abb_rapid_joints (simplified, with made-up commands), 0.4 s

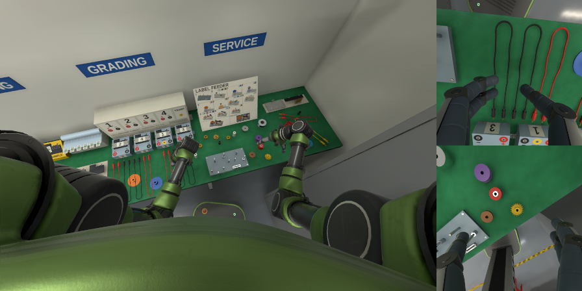R joints 15 7 88 40 -97 90, 505 -260 158, 0 0 -100, -18 -98 0, 126, tips 0 -75 146, 12 74 147, -12 74 147. L joints -8 -9 94 -35 -104 -64, 370 240 92, 1 0 -100, -36 93 0, 34, tips 0 26 146, 12 -25 147, -12 -25 147. Torso joints 816. Base. Camera 92 6 999, 42 4 -91, 10 -100 0
T_ROB_R: MoveAbsJ [14.8,6.6,88.3,40.3,-96.6,90.0], v10, fine, tool0;
T_ROB_R: g_MoveTo 126.1;
T_ROB_R: Set_thumb [0.0,-74.9,145.6];
T_ROB_R: Set_index [11.5,73.7,146.7];
T_ROB_R: Set_middle [-11.5,73.7,146.7];
T_ROB_L: MoveAbsJ [-8.5,-9.0,94.2,-35.4,-104.2,-63.5], v10, fine, tool0;
T_ROB_L: g_MoveTo 33.6;
T_ROB_L: Set_thumb [0.0,26.0,145.5];
T_ROB_L: Set_index [11.5,-24.7,146.7];
T_ROB_L: Set_middle [-11.5,-24.7,146.7];
Set_torso [815.9];
Set_base [0.0,0.0,0.0];

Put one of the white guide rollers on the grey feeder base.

T_ROB_R: MoveAbsJ [14.9,6.9,87.8,40.3,-96.6,89.8], v20, fine, tool0;
T_ROB_R: Set_index [11.5,73.6,146.8];
T_ROB_R: Set_middle [-11.5,73.6,146.8];
T_ROB_L: MoveAbsJ [-8.6,-8.7,93.8,-35.3,-104.4,-63.3], v10, fine, tool0;
T_ROB_L: g_MoveTo 34.4;
T_ROB_L: Set_thumb [0.0,26.4,145.6];
T_ROB_L: Set_index [11.5,-25.3,147.0];
T_ROB_L: Set_middle [-11.5,-25.3,147.0];
Set_base [5.3,-6.3,0.7];
